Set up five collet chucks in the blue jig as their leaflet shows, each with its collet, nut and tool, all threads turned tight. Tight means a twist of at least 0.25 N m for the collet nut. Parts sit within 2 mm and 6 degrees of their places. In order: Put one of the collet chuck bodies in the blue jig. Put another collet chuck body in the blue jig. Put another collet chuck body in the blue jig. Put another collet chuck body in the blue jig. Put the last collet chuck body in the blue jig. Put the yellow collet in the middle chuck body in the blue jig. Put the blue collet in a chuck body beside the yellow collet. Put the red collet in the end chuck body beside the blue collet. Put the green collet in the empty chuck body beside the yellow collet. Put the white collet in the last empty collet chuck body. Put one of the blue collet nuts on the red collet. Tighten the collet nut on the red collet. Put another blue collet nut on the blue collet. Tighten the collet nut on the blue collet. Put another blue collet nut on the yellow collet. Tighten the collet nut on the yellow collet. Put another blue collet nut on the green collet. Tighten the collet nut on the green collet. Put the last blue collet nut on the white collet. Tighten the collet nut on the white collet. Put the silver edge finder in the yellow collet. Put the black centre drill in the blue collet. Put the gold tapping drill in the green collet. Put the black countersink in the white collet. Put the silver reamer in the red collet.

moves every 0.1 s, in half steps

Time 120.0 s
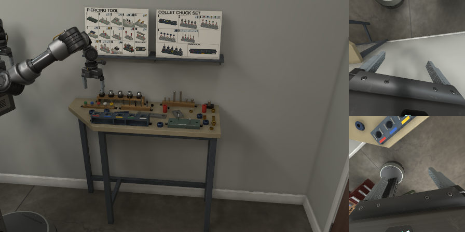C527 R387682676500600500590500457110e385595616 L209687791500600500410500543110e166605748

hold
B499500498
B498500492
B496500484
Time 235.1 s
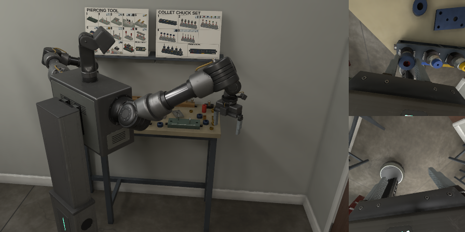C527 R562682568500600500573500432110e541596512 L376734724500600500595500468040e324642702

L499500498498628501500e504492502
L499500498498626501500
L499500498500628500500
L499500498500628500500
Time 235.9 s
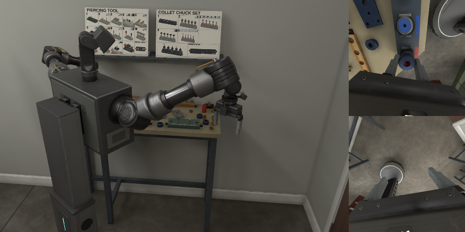C527 R562682568500600500573500432110e541595512 L376734724500600500455500411040e325641702

L497500499498620501500e506492501
L497500499500580500500
L497500499500536500500
hold
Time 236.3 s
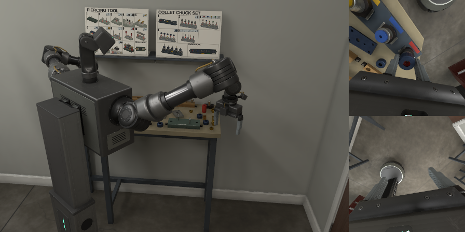C527 R562682568500600500573500432110e541596512 L376734724500600500414500449040e325640702

hold
hold
L497500499499500503510
L497500499499492503508
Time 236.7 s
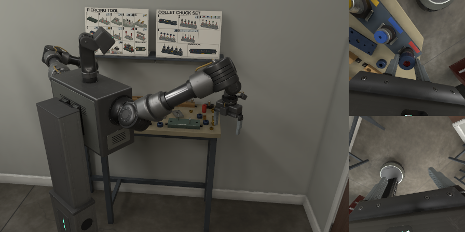C527 R562682568500600500573500432110e541596512 L376734724500600500413500450040e325640703

L497500499500452500500
L500500500500408500500
L500500500500380500500
L503500501500372500500e498500501
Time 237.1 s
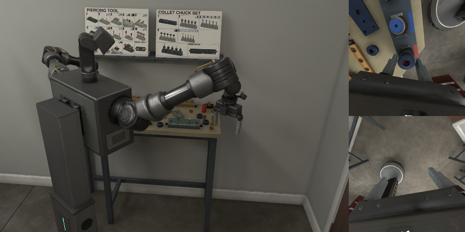C527 R561682568500600500573500432110e541596512 L375734723499600500458499409048e325641703

L500500500502372499500
L500500500501374502500
L500500500501374502500
L500498500500374500500
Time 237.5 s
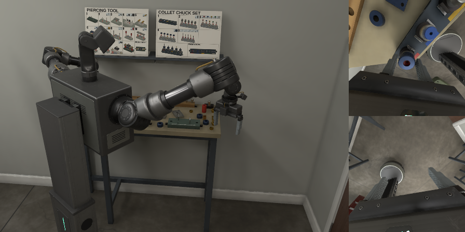C527 R562682568500600500573500432110e541595512 L376734724499600500540500409048e325641703

L500500500502374499500e496498498
L500500500500372500500
L500500500501372502500
L500498500501372502500
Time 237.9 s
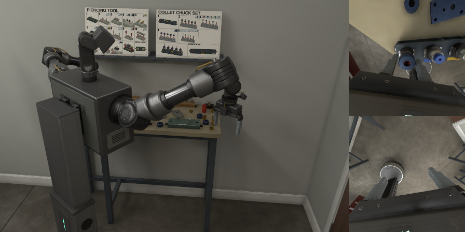C527 R562682568500600500573500432110e541595512 L376734724499600500596501471048e325642703

L500500500501372502500
L500500500502372499500
L500500500502374499500e496500498
L499500498500374500500
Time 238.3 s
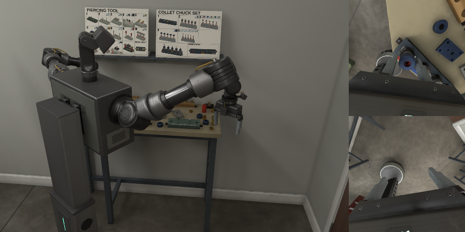C527 R562682568500600500573500432110e541595512 L376734724500600500585500553048e324643702

L502498499500372500500
L500500500500372500500
L500500500500372500500e502500499
L500500500500372500500
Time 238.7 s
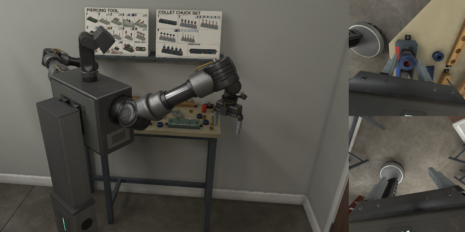C527 R562682568500600500573500432110e541595512 L376734724500600500515500599048e324644702

L500500500501372502500
L499500498501382502460
L500500500500418500460
L500500500500470500460
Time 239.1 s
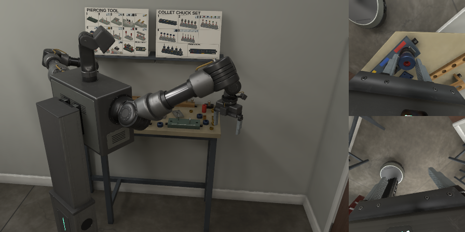C527 R562682568500600500573500432110e541595512 L376734724499600500451500587040e324644702

L500500500500538500460
L500500500500592500490e500492500
L500500500499620498490
L500500500500628500490
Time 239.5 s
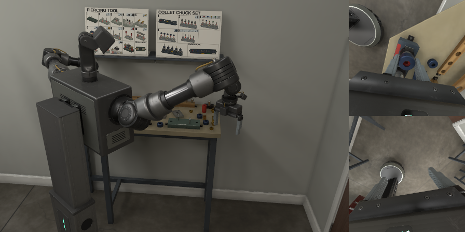C527 R562682568500600500573500432110e541595512 L376734724500600500507500600040e324643702

L499500498500628500500
L499500498498628501500
L499500498498628501500e506494501
L499500498498628501500
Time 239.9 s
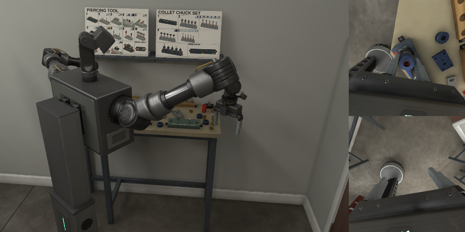C527 R562682568500600500573500432110e541595512 L376734724500600500581500559040e324643702

L499500498498626501500
L499500498498626501500
L499500498498626501500e501492502
L499500498498628501500
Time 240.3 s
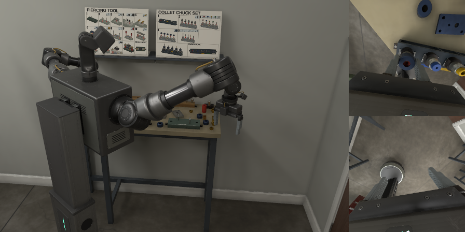C527 R562682568500600500573500432110e541595512 L376734724500600500598500479040e324643702

L499500498498628501500
L498500497498628501500
L498500497498628501500e506494501
L498500497500628500500
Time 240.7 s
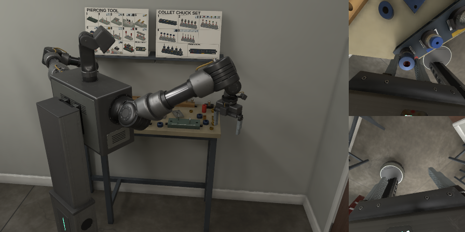C527 R562682568500600500573500432110e541595512 L376735724500600500548500412040e324642702

L499500498500628500500
L497500499500628500500e506494501
L497500499498628501500
L497500499498628501500
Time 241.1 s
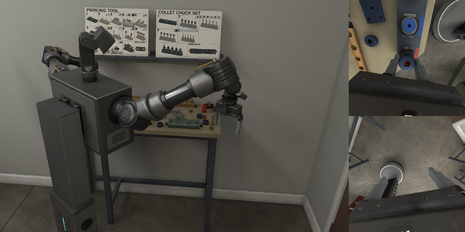C527 R562682568500600500573500432110e541595512 L376735724500600500465500406040e325641703

L497500499500626500500
L497500499500620500510e503490501
L497500499500580500508
L497500499499530503500
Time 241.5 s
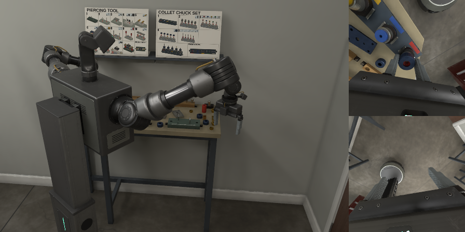C527 R562682568500600500573500432110e541595512 L376735723500600500414500448048e325639703

L497500499499462503500
L501498502500410500500
L501500502502382499500
L500500500502374499500
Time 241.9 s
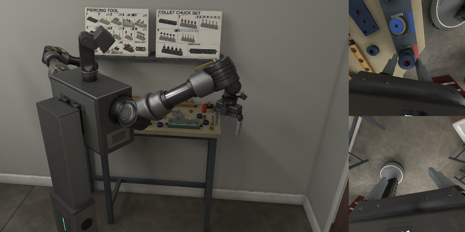C527 R562682568500600500573500432110e541595512 L376735724500600500457500410048e325640703

L500500500500374500500
L500498500500374500500e500498500
L500500500500374500500
L502500499501374502500
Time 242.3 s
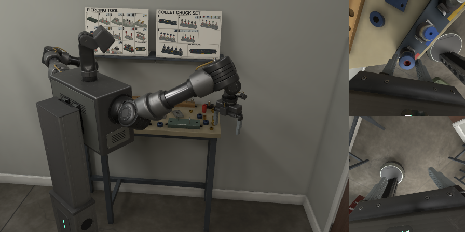C527 R562682568500600500573500432110e541595512 L376735724500600500540500408048e325641703

L499500498501374502500
L500498500503374501500
L500500500502374499500
L500500500500374500500e500498500
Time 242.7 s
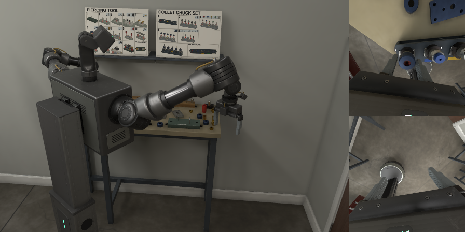C527 R562682568500600500573500432110e541595512 L376735724499600500591501460048e324643702

L500500500500374500500
L500500500500374500500
L502500499500374500500
L500500500500372500500
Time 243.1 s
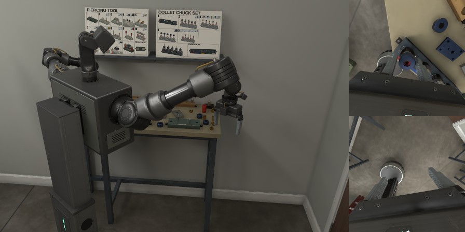C527 R562682568500600500573500432110e541595512 L376735724500600500586501551048e324643702

L500500500501374502500e503500501
L500500500501374502500
L500498500500374500500
L499498498502374499500
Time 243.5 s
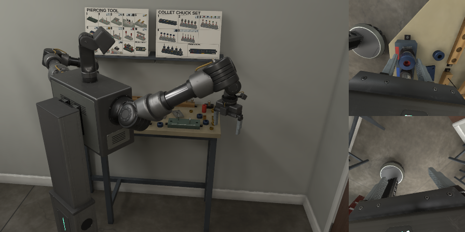C527 R562682568500600500573500432110e541596512 L376735724500600500518500598048e324644702

L499500498502374499500e501498497
L499502498500374500500
L500500500500374500500
L500500500500380500460
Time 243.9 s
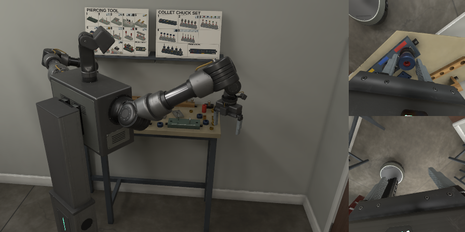C527 R562682568500600500573500432110e541595512 L376735723500600500438500579048e324644702

L500500500500420500460
L500500500500464500460
L500500500500492500460
hold
L500500500500500500500
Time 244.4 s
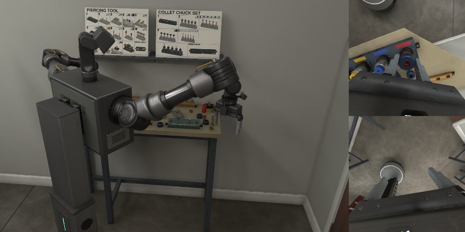C527 R562682568500600500573500432110e541595512 L376735724500600500420500560040e324645702

hold
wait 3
L500500500500546500500
L500500500500590500500
L500500500500620500500e504492499
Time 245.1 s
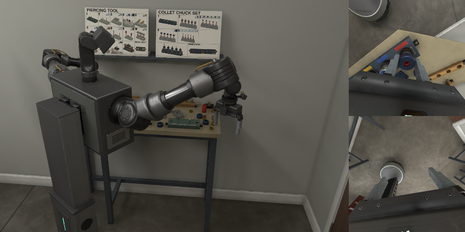C527 R562682568500600500573500432110e541595512 L376735724500600500448500585040e324645702

L500500500500622500500
L500500500498622501500
L500500500498622501500
L499500498498622501500
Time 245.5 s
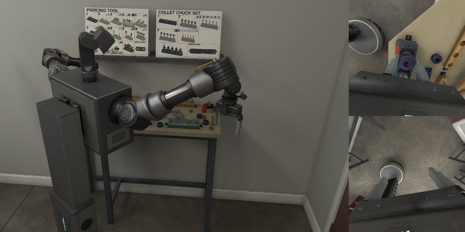C527 R562682568500600500573500432110e541595512 L376735724500600500527500596040e324644702

L501500497498622501500e501494502
L501500497498624501500
L501500497498622501500
L501500497498620501500
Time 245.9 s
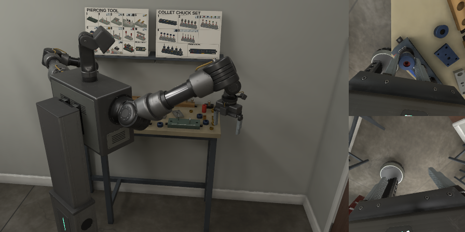C527 R562682568500600500573500432110e541595512 L376735724500600501589500546040e324643702

L499500498498622501500e506492501
L498500497498622501500
L498500497498622501500
L498500497498624501500
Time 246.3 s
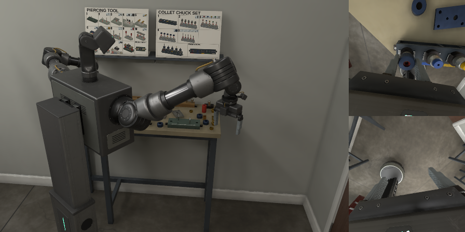C527 R562682568500600500573500432110e541595512 L376735724500600500594500466040e324642702

L498500497498624501500
L498500497498622501500e501492502
L498500497498622501500
L498500497499622503500
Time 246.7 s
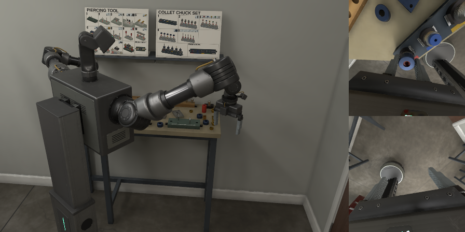C527 R562682568500600500573500432110e541595512 L376735724500600500539500408040e325641703

L497500499499622503500
L497500499498622501500e501494502
L497500499500618500500
L497500499500596500500
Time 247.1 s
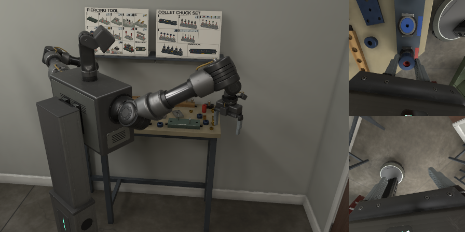C527 R562682568500600500573500432110e541595512 L376735724500600500462500407041e325641703

L497500499500570500500
L497500499498538501500
L499500498
hold
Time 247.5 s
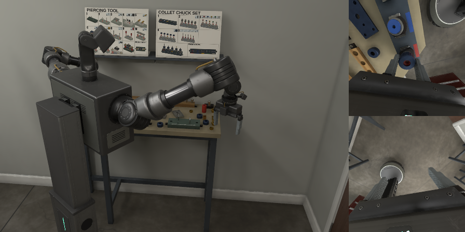C527 R562682568500600500573500432110e541595512 L376735724500600500442500418040e325641703

hold
L501500497500522500500
L501500497500540500500
L499500498500534500500
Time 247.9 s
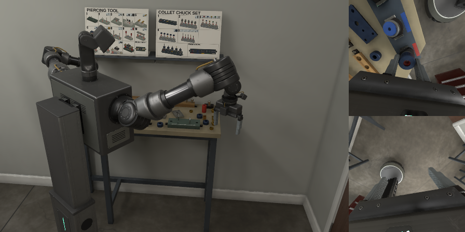C527 R562682568500600500573500432110e541595512 L376735724500600500431500428040e325641702

L499500498498518501500
hold
hold
L501500497500504500512
hold
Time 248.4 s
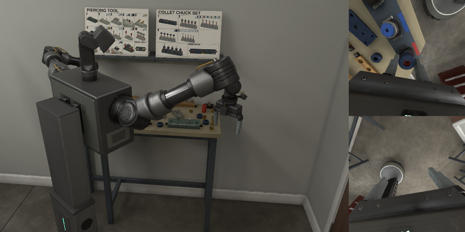C527 R562682568500600500573500432110e541595512 L376735724500600500428500430040e325641703

hold
hold
hold
hold
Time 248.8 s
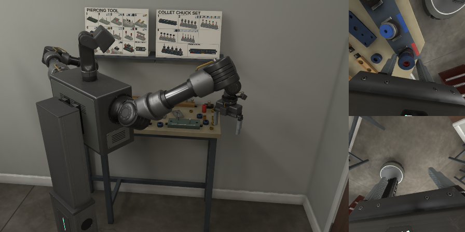C527 R562682568500600500573500432110e541595512 L376735723500600500427500431052e325641703

L498480501500498500500e501490497
L499462503500494500503e495482496
L504450509502486499500
L508454519506476498500
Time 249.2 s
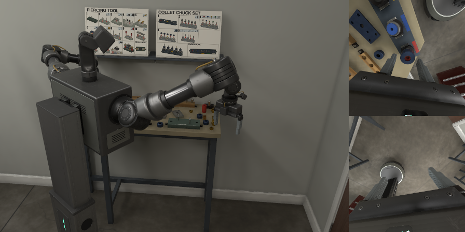C527 R562682568500600500573500432110e541595512 L376728725500600501432501427055e324638702

L512470535511458498500
L515486550514442496500
L518506560519428492500
L519524564521420488500
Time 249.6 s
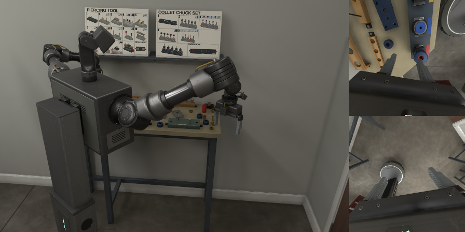C527 R562682568500600500573500432110e541595512 L379726734501599511466511407055e326638703

L520542569523410484500
L519552572524404479500
L520556569524404474500
L518550563523414473500
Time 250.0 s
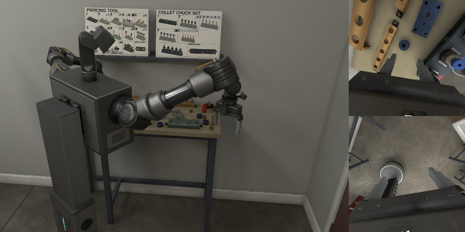C527 R562682568500600500573500432110e541595512 L383736748502596527529526408055e331642705

L513540549519432475500
L508530533512450482500
L504528517496470491500
L502532511481484496500
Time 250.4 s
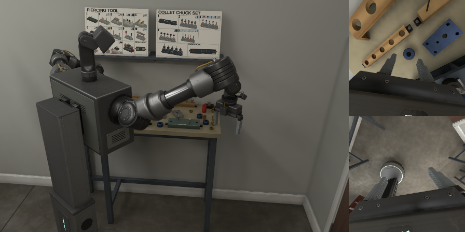C527 R561682568500600500573500432110e541595512 L384742754502595531559524423055e334646707

L501536509465494502500
L499538510455498504500
L501530509457498505500
L502522506468500502500
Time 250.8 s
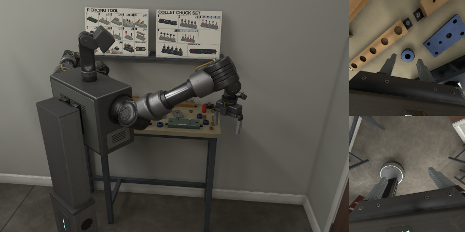C527 R562682568500600500573500432110e541595512 L384749756500600505560504420055e348649711

L501510502482500502500
hold
L499498498
hold
